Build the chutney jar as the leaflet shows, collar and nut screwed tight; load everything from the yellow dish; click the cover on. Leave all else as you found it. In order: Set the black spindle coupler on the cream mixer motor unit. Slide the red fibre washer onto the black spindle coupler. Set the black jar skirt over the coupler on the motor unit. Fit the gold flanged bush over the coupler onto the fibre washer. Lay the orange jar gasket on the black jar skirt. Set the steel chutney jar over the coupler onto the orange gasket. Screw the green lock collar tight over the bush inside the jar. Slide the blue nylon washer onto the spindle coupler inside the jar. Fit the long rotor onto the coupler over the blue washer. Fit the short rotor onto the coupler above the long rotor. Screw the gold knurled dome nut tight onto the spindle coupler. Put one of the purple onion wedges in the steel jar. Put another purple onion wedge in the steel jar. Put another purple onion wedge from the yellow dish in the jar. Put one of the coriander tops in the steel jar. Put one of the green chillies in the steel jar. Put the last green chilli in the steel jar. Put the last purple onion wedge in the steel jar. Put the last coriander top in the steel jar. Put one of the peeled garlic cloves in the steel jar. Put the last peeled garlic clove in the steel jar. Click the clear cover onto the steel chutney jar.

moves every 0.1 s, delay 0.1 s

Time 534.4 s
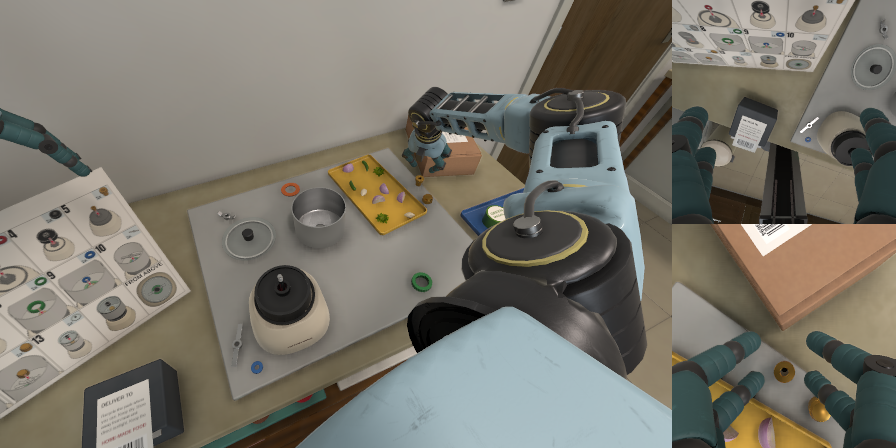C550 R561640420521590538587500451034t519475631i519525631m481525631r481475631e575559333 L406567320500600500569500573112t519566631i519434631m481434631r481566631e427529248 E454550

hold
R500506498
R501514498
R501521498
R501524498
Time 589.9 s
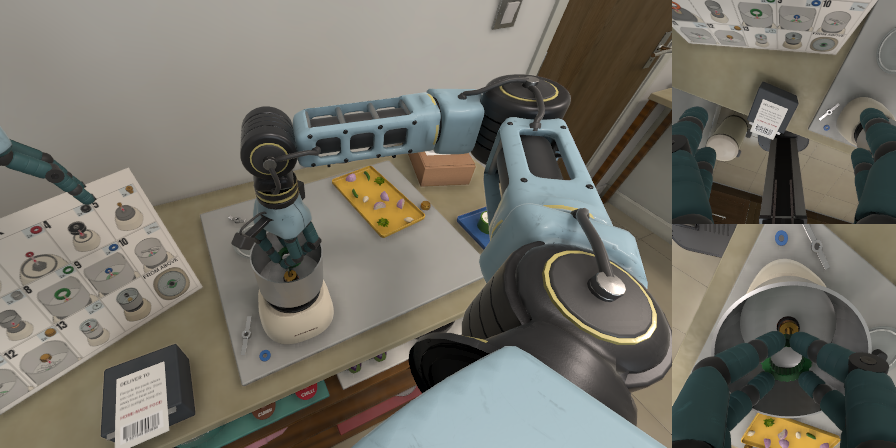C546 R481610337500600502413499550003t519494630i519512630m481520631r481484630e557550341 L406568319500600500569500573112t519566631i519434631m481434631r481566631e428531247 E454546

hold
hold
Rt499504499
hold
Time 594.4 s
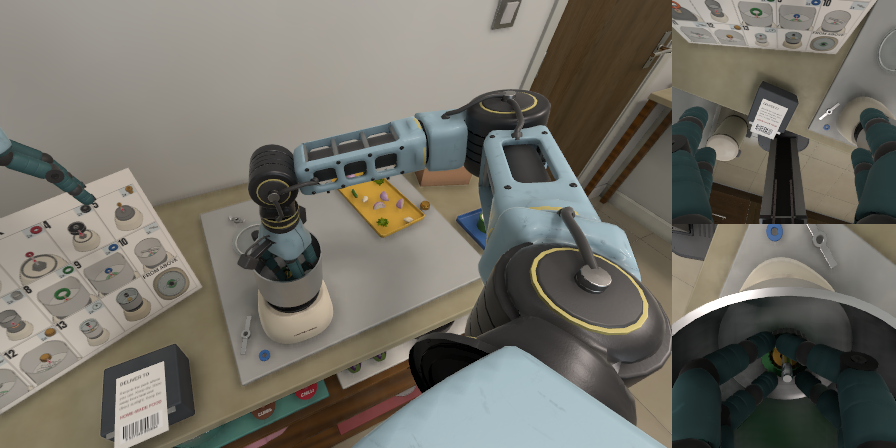C546 R480624339500600500423500564000t519487630i519501625m481517631r481487631e555555342 L406568319500600500569500573112t519566631i519434631m481434631r481566631e428531248 E454546

R499502500500565500500
R499502500500571500500
R499502501500575501500e499500500
R499502501500576501500
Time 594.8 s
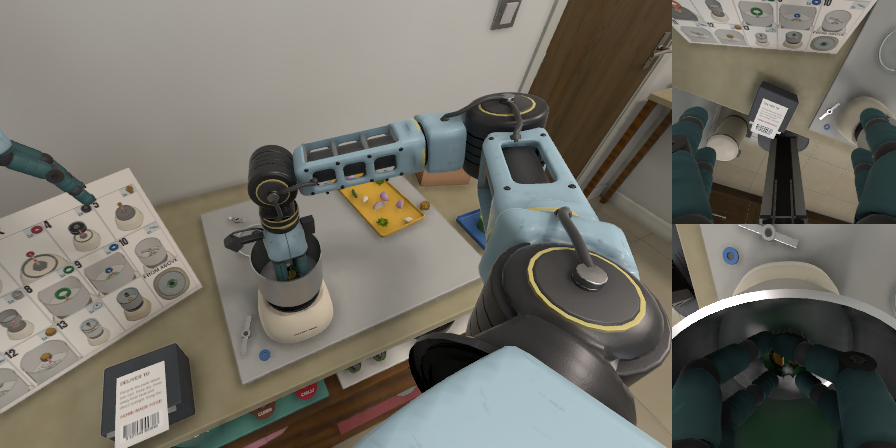C546 R480624339500600500484500599000t519487630i519500625m481517631r481487630e555555342 L406568319500600500569500573112t519566631i519434631m481434631r481566631e428531248 E454546

R500502501500577500500
R500502501500577500500
R501502501501577500500
R501502501501577500500
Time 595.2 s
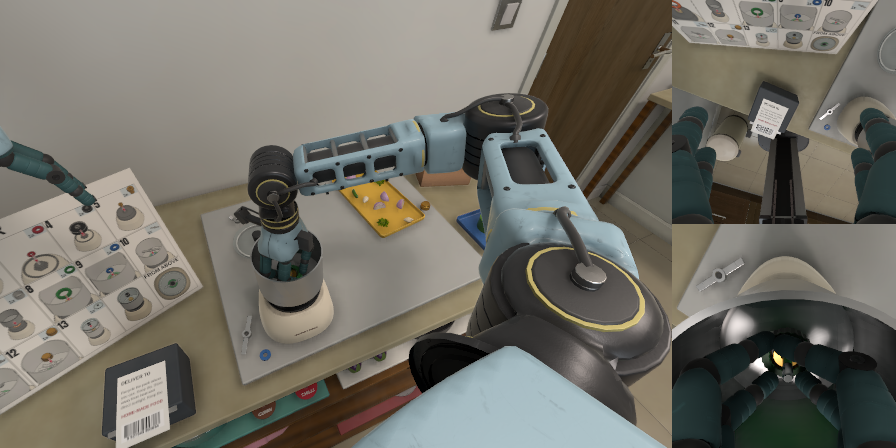C546 R480624339500600500561500579000t519487630i519500625m481517631r481487631e555556342 L406568319500600500569500573112t519566631i519434631m481434631r481566631e428531248 E454546

R502502501501577500500e500501500
R502502501500577500500
R502502501500577500500
R503502500500577500500
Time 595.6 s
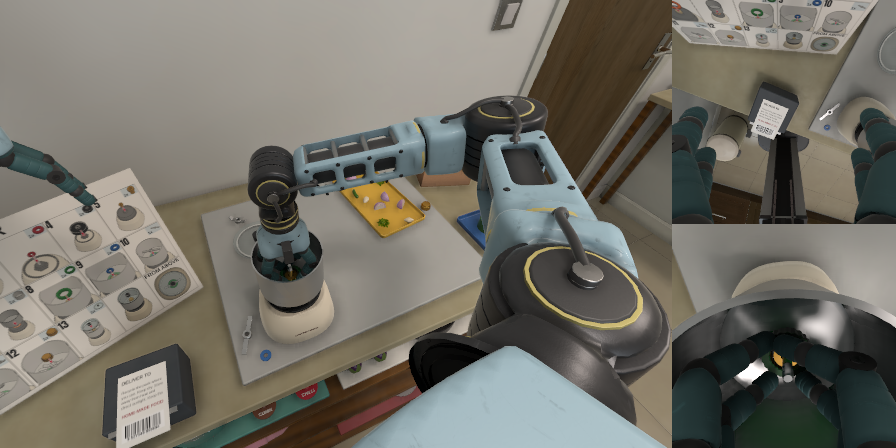C546 R480624339500600500600500509000t519487630i519500625m481517631r481487631e556556342 L406568319500600500569500572112t519566631i519434631m481434631r481566631e428531248 E454546

R503502500500576500500e500501500
R503502499500576500500
R503502498500576499500
R503502498500577499500
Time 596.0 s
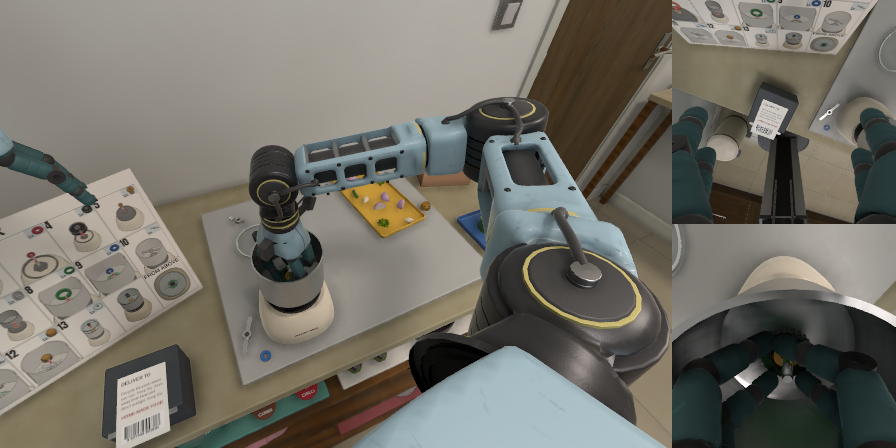C546 R480624339499600500575501434000t519487630i519500625m481517631r481487631e556557341 L407568319500600500569500572112t519566631i519434631m481434631r481566631e428531247 E454546

R503502498500577499500
R503502497500577500500e497499501
R502502497500577500500 Le504504503
R502502496500576500500
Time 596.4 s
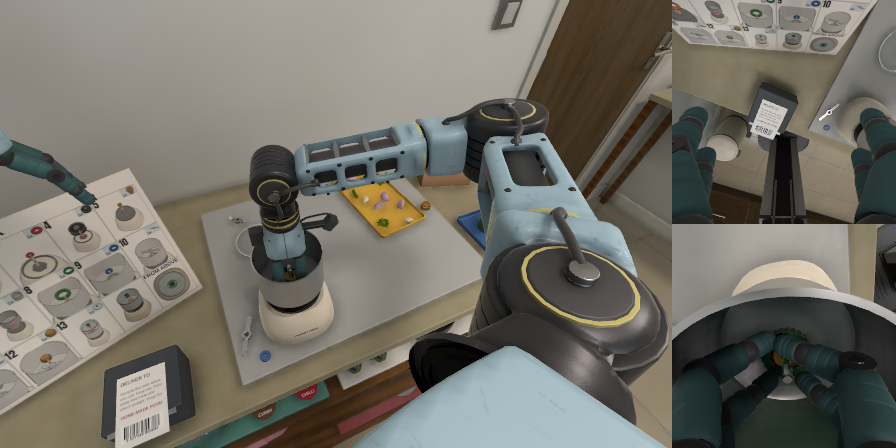C546 R480624339499600501503501400000t519487630i519500625m481517631r481487631e556556341 L407568319500600500569500573112t519566631i519434631m481434631r481566631e429531247 E454546

R501502496499574499500
R501502496499570499500
R500502496499558500500
R500502496500544500500
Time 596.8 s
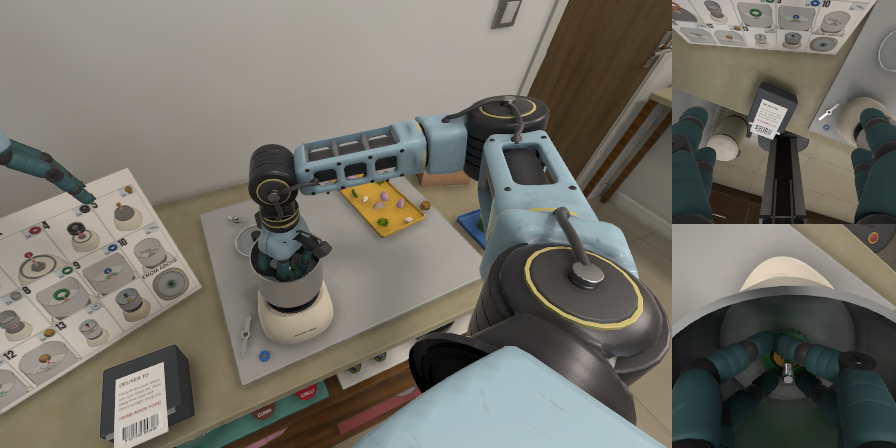C546 R480624339500600500434500425000t519487630i519500625m481517631r481487631e555556341 L406568319500600500569500573112t519566631i519434631m481434631r481566631e428531247 E454546

R500502496500527500500
hold
hold
hold
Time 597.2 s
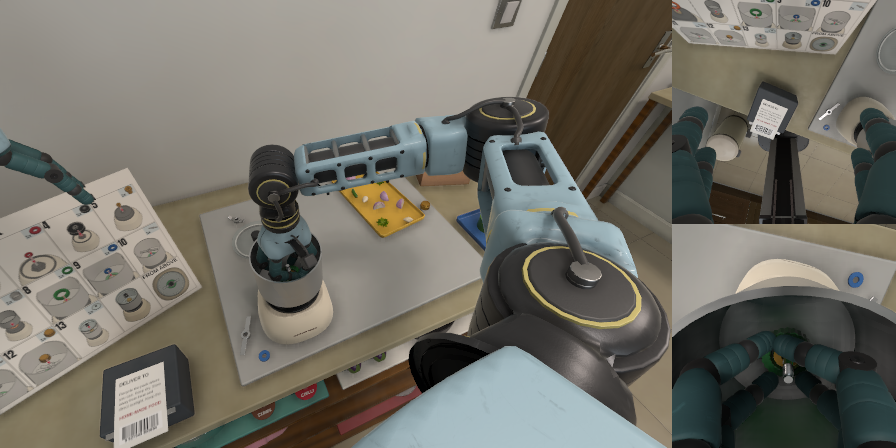C546 R480624339500600501419500442000t519487630i519500625m481517631r481487631e555557341 L406568319500600500569500573112t519566631i519434631m481434631r481566631e428531247 E454546

hold
hold
R499499496t499510496r500517492
R499497496499499500500t499506497i500503501m500485494r500512494
R499496496500491500500t499500500i500512505m500494498r500502499
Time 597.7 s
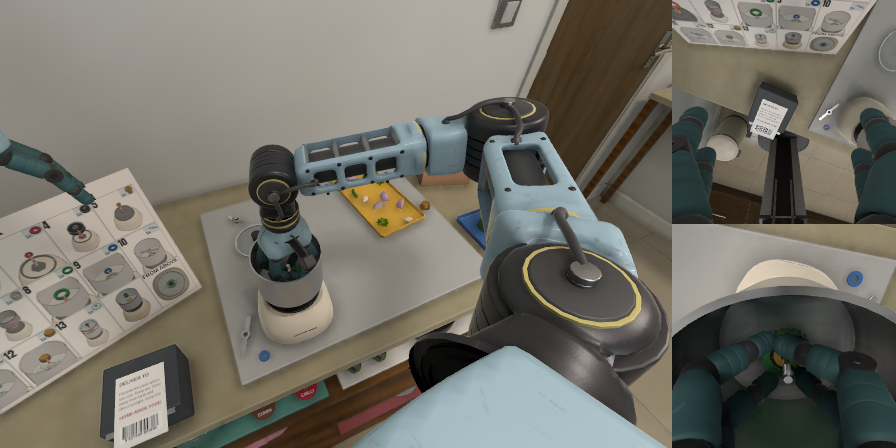C546 R480624339500600500418500442000t519487630i519501625m481517631r481488630e555557341 L406568319500600500569500573112t519566631i519434631m481434631r481566631e428531247 E454546

R499496497500479500500t499495501i500517506m500501500r500495500
R500497497500461500500t499494501i500515505r500493501
R501498498500446500500t500495501m500503500
R501499498500434500500m500502500
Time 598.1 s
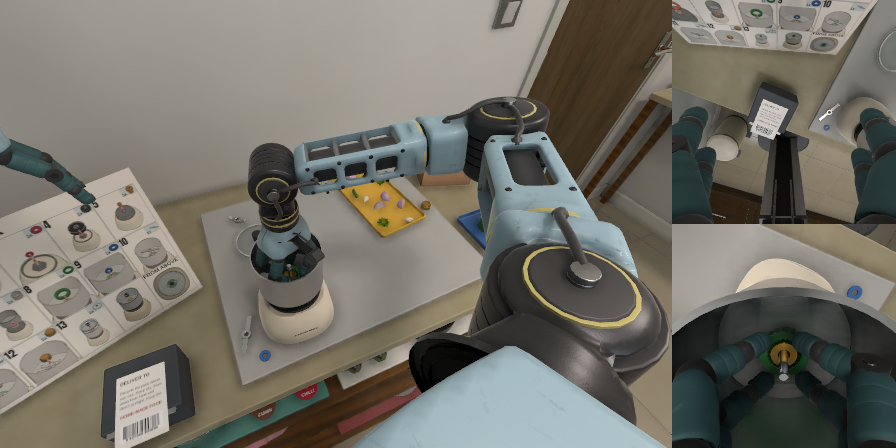C546 R480623338500600500442500419019t518482631i519516630m481518631r481482631e556556341 L406568319500600500569500573112t519566631i519434631m481434631r481566631e428531247 E454546

R500499499500428500500t500500501r500499500
R500499499500425500500
R500499499500424500500t500501500e497496501
R500499498501423500500
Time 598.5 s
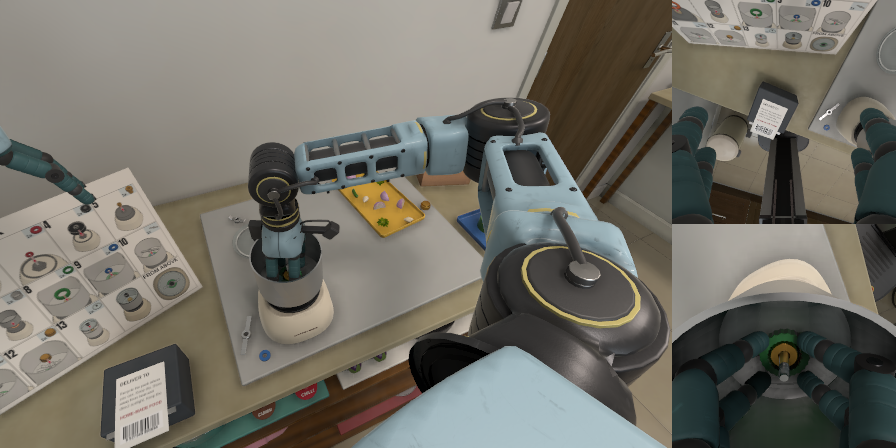C546 R480623339500600500516500401020t519481632i519518631m481519631r481481631e556556341 L406568319500600500569500573112t519566631i519434631m481434631r481566631e428531247 E454546

R500499498501423500500
R500499498501423500500
R500500498500423500500
R500500499500423500500
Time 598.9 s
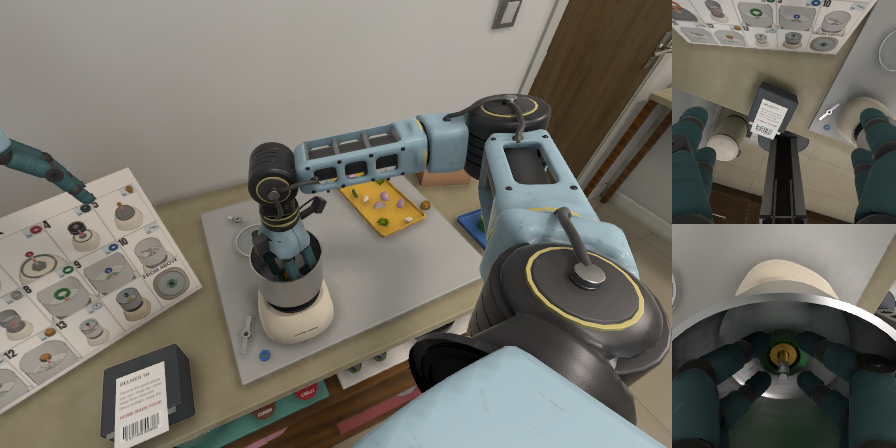C546 R480623339500600500584500446020t519482631i519518631m481519631r481481631e556556341 L406568319500600500569500573112t519566631i519434631m481434631r481566631e428531247 E454546

R500500499500423500500
R500499499500423500500e497496501
R500499498501423500500
R500499498501423500500
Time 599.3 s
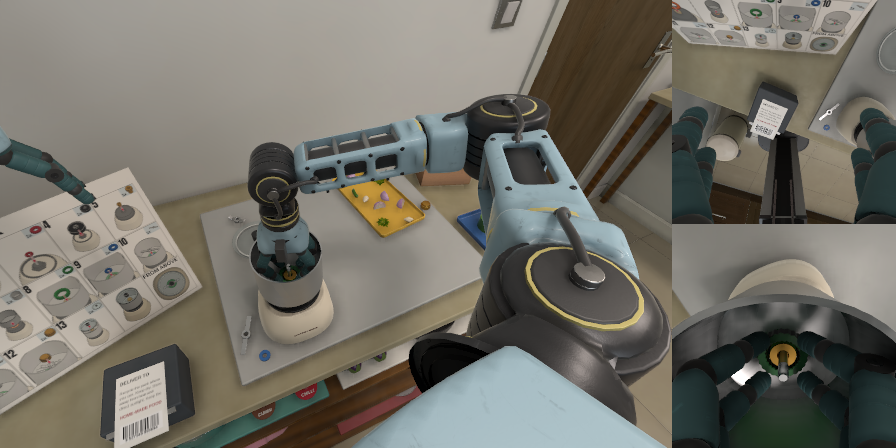C546 R480623338500600500597500525020t519482631i519518631m481519631r481481631e555555341 L406568319500600500569500573112t519566631i519434631m481434631r481566631e428531247 E454546

R500499498501423500500
R501499499500422500500
R501499499500422500500
R501499499500423500500
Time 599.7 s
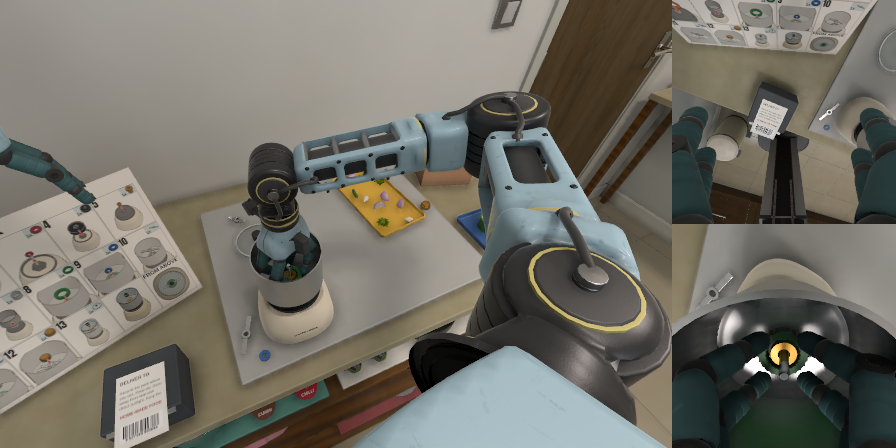C546 R480623339500600500546500589020t519482631i519518631m481519631r481481631e556555341 L406568319500600500569500573112t519566631i519434631m481434631r481566631e428531247 E454546

R500499499500423500500
R500499499500423500500e496496501
R500499498500423500500
R500499498500425500500
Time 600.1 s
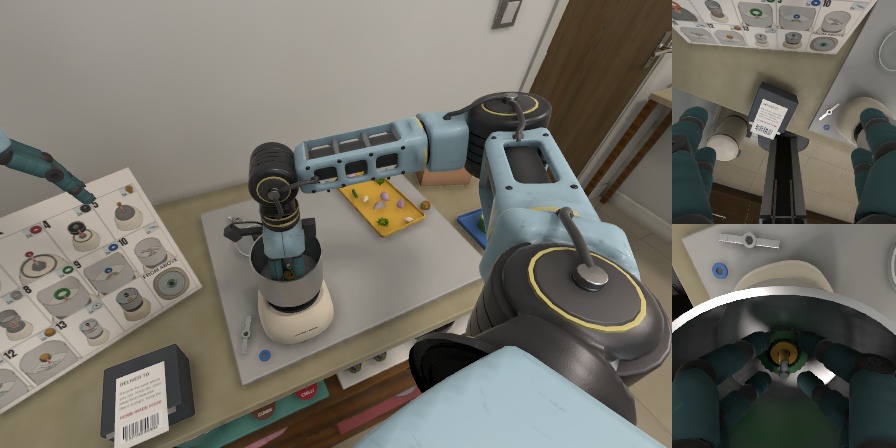C546 R480623339500600500465500594020t519482631i519518631m481519631r481481631e555554341 L406568319500600500569500573112t519566631i519434631m481434631r481566631e428531247 E454546

R500500498500429500500
R500502499500441500500
R500504499501455500500t500505500i500496500m500496500r500505500
R500503499501473500500
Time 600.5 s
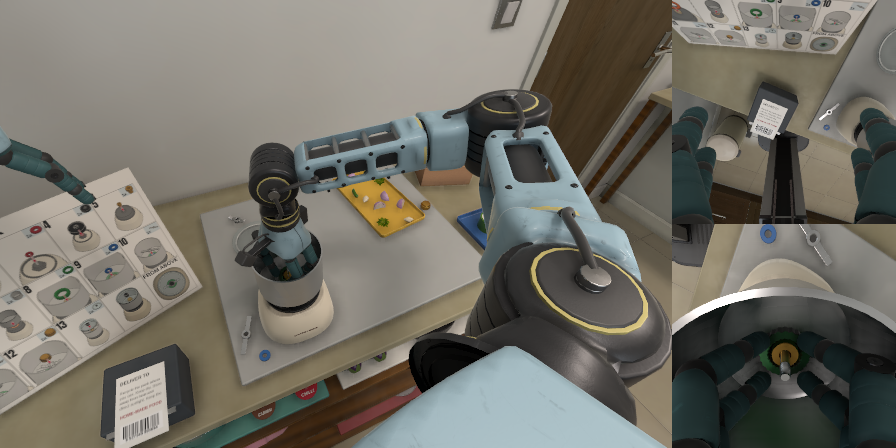C546 R480623339500600500414500551018t519483631i519517631m481518631r481482631e555554341 L406568319500600500569500573112t519566631i519434631m481434631r481566631e428531247 E454546

Rt500505500i500496500m500496500r500505500
Rt500500499i500501500m500496500r500504500
R500501499500498500500t500505498i500493498m500494498r500506498
Rt500510496i500485494m500486494r500513494
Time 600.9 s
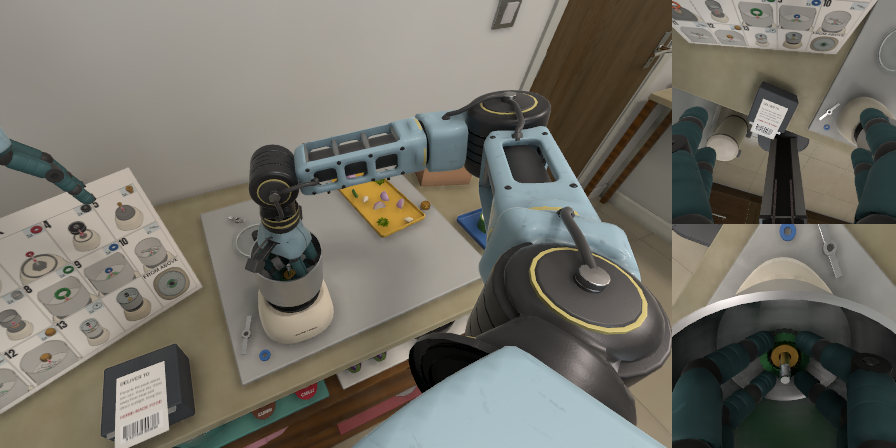C546 R480624339500600500409499540015t519485631i519516631m481516631r481485631e555555342 L406568319500600500569500573112t519566631i519434631m481434631r481566631e428531248 E454546

R500501499500502500500t500514494i500480491m500481491r500519491
R500501499500510500500
R500502499500522500500
R500502499500539500500
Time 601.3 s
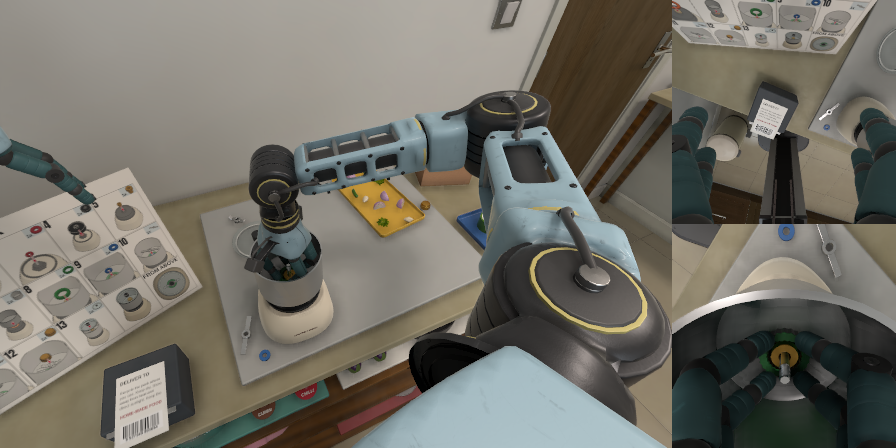C546 R480624339499600500412499547015t519485631i519516631m481516631r481485631e555555342 L406568319500600500569500573112t519566631i519434631m481434631r481566631e428531248 E454546

R500502499500555500500
R500502499500567500500e497499501
R500502499500574500500
R500502499500577500500
